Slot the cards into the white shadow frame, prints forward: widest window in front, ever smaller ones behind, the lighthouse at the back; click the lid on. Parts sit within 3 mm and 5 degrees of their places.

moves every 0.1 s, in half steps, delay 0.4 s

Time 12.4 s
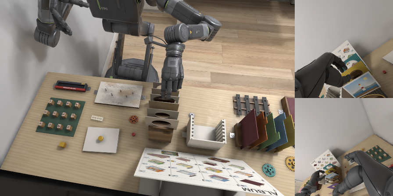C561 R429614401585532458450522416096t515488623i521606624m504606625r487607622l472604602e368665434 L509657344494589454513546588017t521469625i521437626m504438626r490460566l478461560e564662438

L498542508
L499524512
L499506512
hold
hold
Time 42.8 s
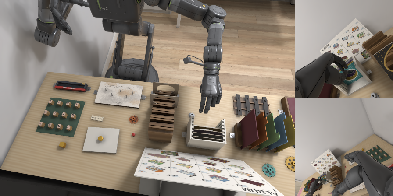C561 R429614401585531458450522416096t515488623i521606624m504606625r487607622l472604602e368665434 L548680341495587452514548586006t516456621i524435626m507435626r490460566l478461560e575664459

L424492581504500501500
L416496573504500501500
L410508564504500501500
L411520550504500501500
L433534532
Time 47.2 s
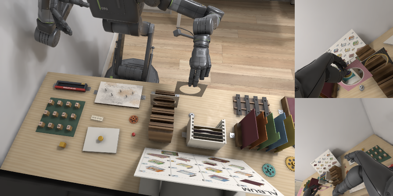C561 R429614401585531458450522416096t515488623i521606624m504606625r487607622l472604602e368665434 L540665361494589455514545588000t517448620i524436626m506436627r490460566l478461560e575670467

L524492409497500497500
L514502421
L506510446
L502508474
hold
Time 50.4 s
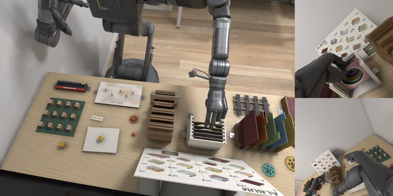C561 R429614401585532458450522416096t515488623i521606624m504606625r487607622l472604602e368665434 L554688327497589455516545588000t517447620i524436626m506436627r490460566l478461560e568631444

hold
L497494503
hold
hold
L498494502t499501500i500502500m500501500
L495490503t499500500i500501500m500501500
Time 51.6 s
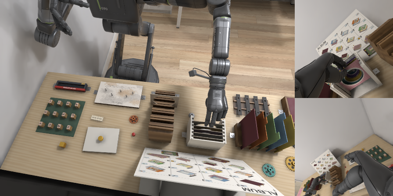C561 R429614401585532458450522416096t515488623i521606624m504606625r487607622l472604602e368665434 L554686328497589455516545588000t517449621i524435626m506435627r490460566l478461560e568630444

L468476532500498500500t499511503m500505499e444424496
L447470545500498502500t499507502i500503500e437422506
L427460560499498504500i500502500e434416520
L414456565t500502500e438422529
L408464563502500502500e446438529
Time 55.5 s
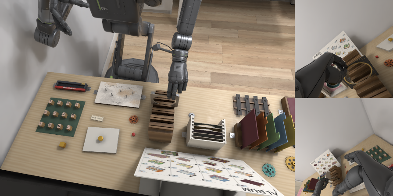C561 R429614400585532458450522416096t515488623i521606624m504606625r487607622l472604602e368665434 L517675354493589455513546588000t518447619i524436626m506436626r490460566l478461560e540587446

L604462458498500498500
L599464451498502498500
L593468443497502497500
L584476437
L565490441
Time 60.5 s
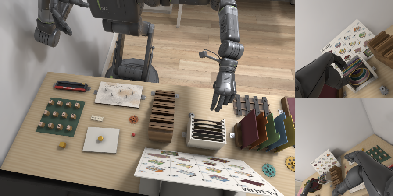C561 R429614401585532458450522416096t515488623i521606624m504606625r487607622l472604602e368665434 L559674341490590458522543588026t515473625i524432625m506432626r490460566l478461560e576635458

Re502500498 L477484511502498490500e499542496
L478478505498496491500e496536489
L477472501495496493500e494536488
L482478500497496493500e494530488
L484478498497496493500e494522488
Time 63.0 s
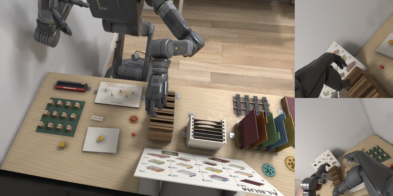C561 R429614401585532458450522416096t515488623i521606624m504606625r487607622l472604602e368665434 L496665331512593464532531590040t515480625i524426625m506425626r490460566l478461560e544670420

L391542474502504492500
L395548474501504494500
L399554475501502494500
L403560476501502494500
L408564479501502494500e419498496
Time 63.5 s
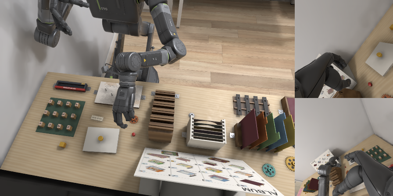C561 R429614401585532458450522416096t515488623i521606624m504606625r487607622l472604602e368664434 L468674323517593467536525590040t515480625i524426625m506425626r490460566l478461560e521671410

L426562483501502496500
L445552488500502498500
L471530493
L490510500
hold
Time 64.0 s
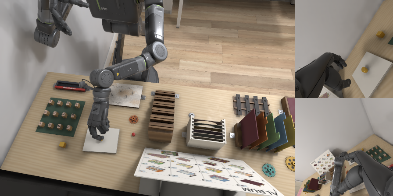C561 R428614401585531458450522416096t515488623i521606624m504606625r487607622l472604602e368664434 L444689317522593469539521590040t515480625i524425625m506425626r490460566l478461560e499671407

hold
hold
hold
L497526505t500497500i500503500m500503500
L494552507t500494499i500502500m500502499r500500499l501500499
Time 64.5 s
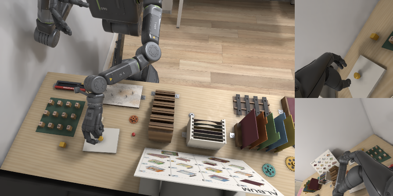C561 R428614401585531458450522416096t515488623i521606624m504606625r487607622l472604602e368664434 L438694316522592469540521589040t515480625i524425625m506425626r490460566l478461560e492671407

L494564507t501488498i500505499m500505498r500500498l501500498
L497550503t500498500i500501500m500501500r500499500l500500499
L499530504t500503501i500501500m500501501r500500501
Lr500500501
hold
Lt500503500
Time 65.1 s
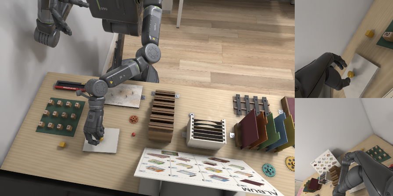C561 R428614401585531458450522416096t515488623i521606624m504606625r487607622l472604602e368664434 L437703316522593469540521589031t515474624i524428625m506428625r490460565l479461559e492675408

L502500502
hold
hold
L503500503t500503500
L504502501
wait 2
Lt499504501
hold
Lt500497501i500505500m500506500
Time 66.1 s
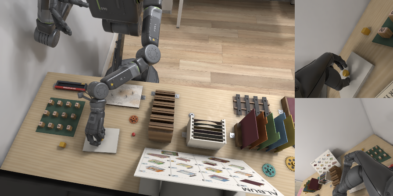C561 R428614401585531458450522416096t515488623i521606624m504606625r487607622l472604602e368664434 L437707316522593469540521589032t515476624i524429625m506429626r490460566l478461559e492677409

Lt500491500i500511500
Lt500493500i500505500m500506500
Lt500495500i500505500m500506500
Lt501501500i500501500m500502500
Lt502488496i499508498m500506497r500500499l501500499
Lt504474490i498513495m499511494r500500497l501500497
Lt504471487i497515494m499513493
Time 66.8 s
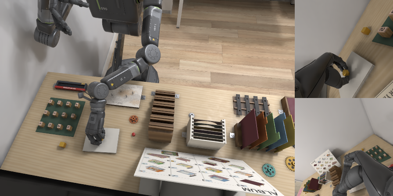C561 R428614401585531458450522416096t515488623i521606624m504606625r487607622l472604602e368664434 L438707316522593469540521589019t514470624i524437625m506436626r490460566l478461559e492677409

Lt503476491i498512496m500511495r500500497
Lt503483494i498511497m500508497r500500497l500500498
Lr500500497l500500498
Lt502484495i498510497r500500497l500499498
Lt502486496i498509497m500507497r500500497l501499498
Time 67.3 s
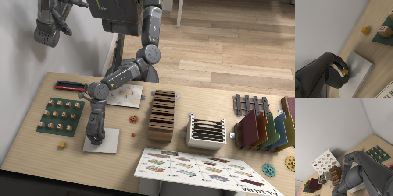C561 R428614401585531458450522416096t515488623i521606624m504606625r487607622l472604602e368664434 L438707316522593469540521589014t514467623i524438625m505438625r490460563l479461556e492677409

Lt502488496m500506497l500499498
Lt502488497i499508498m500505498r500499498l500499498
L500496502
Lr499499499l500499499
Lr499499499l500499499
L500496502t501489497i499507498
Lt501490497r500499499
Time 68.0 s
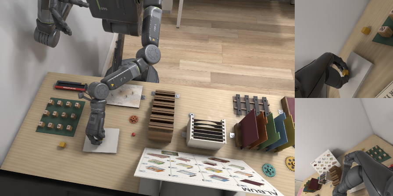C561 R428614401585531458450522416096t515488623i521606624m504606625r487607622l472604602e368664434 L438707316522593469540521589015t514468624i524439626m506438625r490459558l479459552e492677409

Lm500504498r500499499
L499494504t501491498i498506498r500498499
L499482504
L503468503
L512444503m500503499
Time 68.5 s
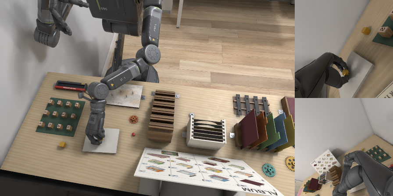C561 R428614401585531458450522416096t515488623i521606624m504606625r487607622l472604602e368664434 L438707316522593469540521589015t514468624i524439626m506438625r490458556l478458551e492677409

L522426503500502500500
L540410505
L556408506t502489497e548466488
L570410506498502500500t502488496i499507497e558466490
L577414505t502487496m500504499
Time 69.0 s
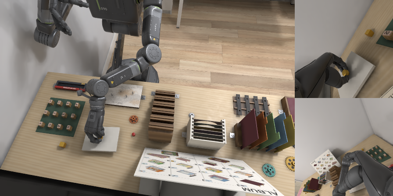C561 R428614401585531458450522416096t515488623i521606624m504606625r487607622l472604602e368664434 L439700317522593469540521589016t514469624i523439626m506438625r490457556l478458551e493676408

L585420507
L587428507500502500500t502485495i499509497m500506498
L591434506t502484494i499510497m500507497
L597438507498502500500t502483494i498511497m500508497
L601446508498502500500
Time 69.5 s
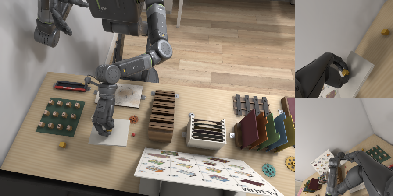C561 R428614401585531458450522416096t515488623i521606624m504606625r487607622l472604602e368664434 L455678317521592467541522588015t515468624i524438625m506438625r490457556l478458551e505668406

L603454507
L605460507500502498500m500507497
L607468508500504498500t502484495
L607476506e566490527
L609484506498502500500t501485496i498510497m500506498
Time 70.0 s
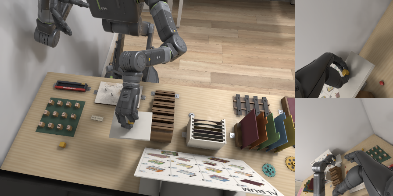C561 R429614401585531458450522416096t515488623i521606624m504606625r487607622l472604602e368664434 L479664319521592466543523587014t515468624i524439625m506439625r490457556l478458551e521663408

L611494507
L609502506498502500500t501486496i499509497m499505498
L607512506t502487496i499508497
L607520506t502488497i499507498m500504499
L605530507t502489497m500503499
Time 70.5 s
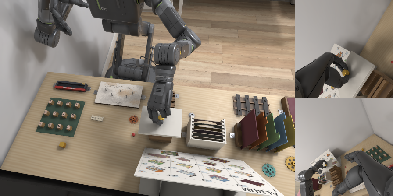C561 R429614401585532458450522416096t515488623i521606624m504606625r487607622l472604602e368665434 L506658319521591465545523586015t514468624i524439625m507439625r490457556l478458551e537661413

L603538505498502500500t502490497i499506498
L595544505
L587550505500500500500t501492498m500503499
L573548504t501491498
L551538503t501490497
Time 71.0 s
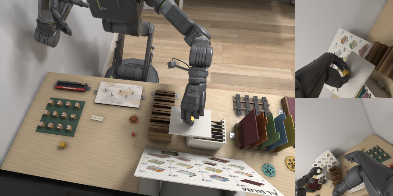C561 R429614401585532458450522416096t515488623i521606624m504606625r487607622l472604602e368664434 L534664320520591465546523586015t514469624i524439626m506438626r490457556l478458551e550662422

L526520504
L507506504
hold
Lt502489497i498507498m500504498
Lt502488497
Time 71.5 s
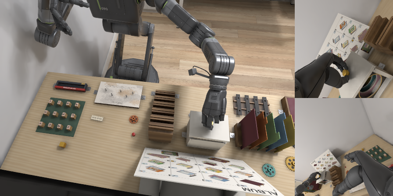C561 R429614401585532458450522416096t515488623i521606624m504606625r487607622l472604602e368665434 L553675321520591464546523586015t514469624i524439625m506438626r490457556l478458551e556665429

hold
hold
L495494503
hold
hold
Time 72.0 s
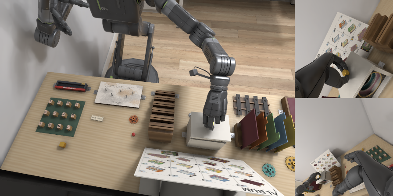C561 R429614401585532458450522416096t515488623i521606624m504606625r487607622l472604602e368665434 L553676321520591464546523586015t514469624i524439626m506439625r490457556l478458551e556665429

hold
L500500502502500502500
L500506502505500503500
L500508502505502503500t501489497m500503499
L500510502503502503500
L500512502
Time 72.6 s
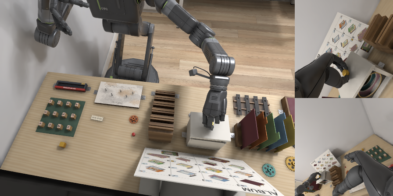C561 R429614401585532458450522416096t515488623i521606624m504606625r487607622l472604602e368665434 L553676321520591464546523586015t514469624i524439626m506439625r490457556l478458551e556665429

L498512502
L497508495
L496502491
L496502491504500499500
L497502495509500498500
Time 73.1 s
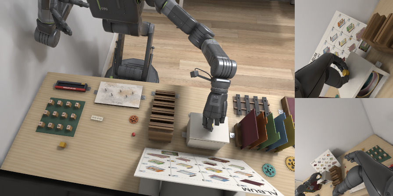C561 R429614401585532458450522416096t515488623i521606624m504606625r487607622l472604602e368665434 L553679321517593467546522586015t514469624i524439626m506438625r490457556l478458551e555666428

L498502500511500498500
L500504502509500498500t501490497
hold
hold
Lt502488497
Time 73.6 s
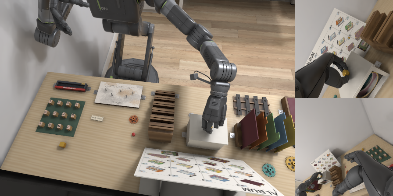C561 R429614401585531458450522416096t515488623i521606624m504606625r487607622l472604602e368665434 L553681319518594471546518587015t514469624i524439625m506439625r490457556l478458551e553665426

Lt502487496i499508497m500503499
Lt502486496
L500494502
L500482502m500504499
L499472506496500499500i498509497m500504498
L499468512487500501500t501486496
L500476516487500501500
L501486513491500502500
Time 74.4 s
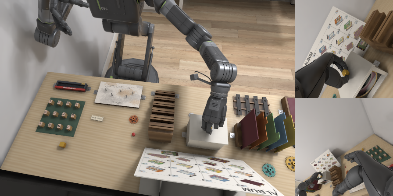C561 R429614401585532458450522416096t515488623i521606624m504606625r487607622l472604602e368665434 L553681319518595474546515587015t514469624i524439625m506439625r490457556l478458551e551664424

hold
Lt503485495
hold
hold
L496498499504496499500m500505498
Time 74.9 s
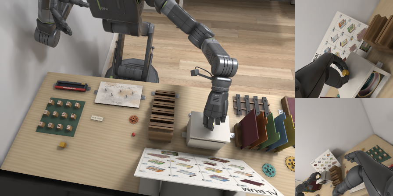C561 R429614401585531458450522416096t515488623i521606624m504606625r487607622l472604602e368665434 L553676321518593467546521586015t514468624i524439625m506439625r490457556l478458551e555665428

L497502493506494499500t502485495i498510497
L495508493
L497512497502498498500
L498512502
L498512502
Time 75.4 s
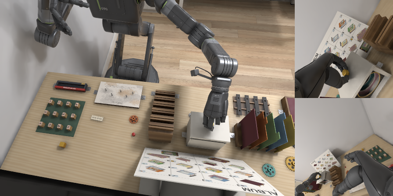C561 R429614401585532458450522416096t515488623i521606624m504606625r487607622l472604602e368665434 L553677320518593468546521587015t514468624i524439625m506439625r490457556l478458551e554664427

L497506495
L496504491
L496508489506500499500
L495510493511500498500
L495512497511500498500t503483495m500505498
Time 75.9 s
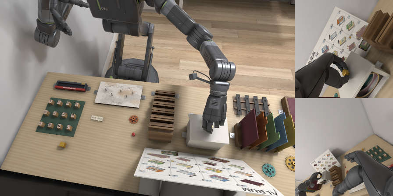C561 R429614401585532458450522416096t515488623i521606624m504606625r487607622l472604602e368665434 L553680319519594471544518588015t514468624i524439625m506438625r490457556l478458551e553665426

L496514499509500498500t503482495
L496512501t504481494
hold
hold
L496496499
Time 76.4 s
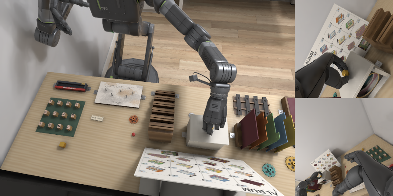C561 R429614401585531458450522416096t515488623i521606624m504606625r487607622l472604602e368665434 L553680318520595476543514589015t514469624i523440625m506439625r490457556l478458551e549663422

L496484499
L497476505493500503500
L495470513485500503500t503482495e531508527
L493474515485502503500
Lt503483495i499508497m500503499
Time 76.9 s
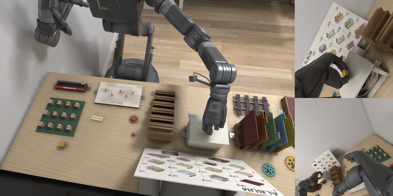C561 R429614401585532458450522416096t515488623i521606624m504606625r487607622l472604602e368665434 L553681318520595478543512589015t514469624i523440625m506439625r490457556l478458551e549662422

Lt503484495m500502499
Lt502487496i499508497
Li499508497m500502499
hold
L501496504t502487496m499504499
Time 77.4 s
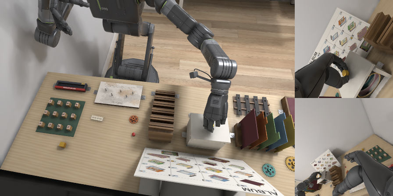C561 R429614401585531458450522416096t515488623i521606624m504606625r487607622l472604602e368665434 L553677319519594471544518588015t514469624i523440625m506439625r490457556l478458551e553663425

L503496507t502486496i498509497
hold
hold
Lt503486496
hold
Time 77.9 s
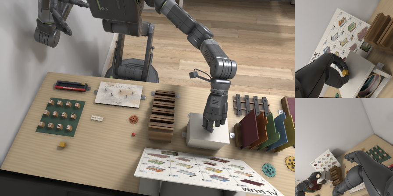C561 R429614401585532458450522416096t515488623i521606624m504606625r487607622l472604602e368665434 L553677319519594471544518588015t514468624i524439625m506438625r490457556l478458551e553663425

hold
L498498502501500494500
L496502501501502488500
L496506501501502488500
L495510503500502492500
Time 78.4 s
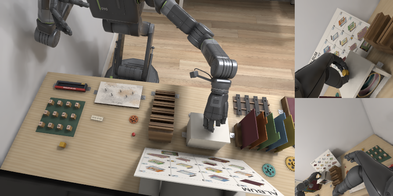C561 R429614401585532458450522416096t515488623i521606624m504606625r487607622l472604602e368665434 L553677319519594471544518588015t515468624i524439625m506439625r490457556l478458551e553663426

L497512503499500496500
L500512502
L499508496
L496504491t502487496
L496502491504500499500
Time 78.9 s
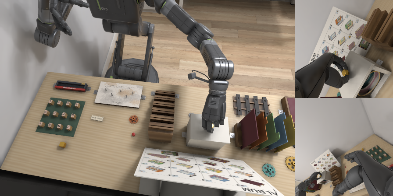C561 R429614401585532458450522416096t515488623i521606624m504606625r487607622l472604602e368665434 L553679319525593471546515588015t515468624i524439625m506439625r490457556l478458551e553663426

L495506495509500498500
L497508497511500498500
L496510501509502498500
L498508502506502499500
Lt502484495
